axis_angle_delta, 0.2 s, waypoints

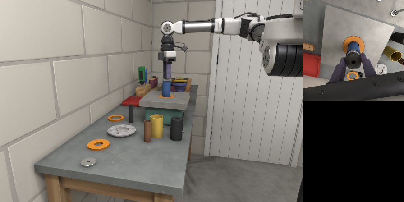R 743 -183 230, 0 0 -100, -77 63 0, 37. Base. Camera 205 700 377, 56 -78 -26, -81 -58 0

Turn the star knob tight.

position: 0.0 0.0 0.1; rotation: -0.17 -0.95 0.26 0.4; gripper: 4.8
base: -0.1 0.0 0.0
